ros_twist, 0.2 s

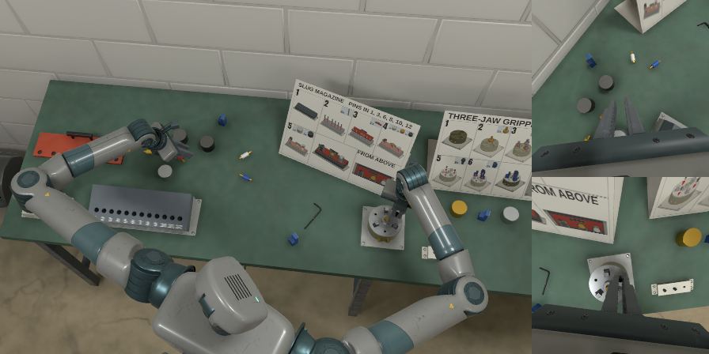R 646 -234 108, 0 0 -100, 6 -100 0, 9. L 533 474 121, 36 -21 -91, -50 -86 0, 19. Base. Camera -92 -252 1846, 35 23 -91, 46 -89 -5

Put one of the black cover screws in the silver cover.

right_twist: {linear: {x: 0.005, y: -0.003, z: -0.015}, angular: {x: -0.06, y: 0.00, z: 0.00}}
right_gripper: {position: 0.000}
left_twist: {linear: {x: 0.000, y: 0.000, z: 0.000}, angular: {x: 0.00, y: 0.00, z: 0.00}}
left_gripper: {position: 0.019}
cmd_vel: {linear: {x: 0.000, y: 0.000}, angular: {z: 0.00}}
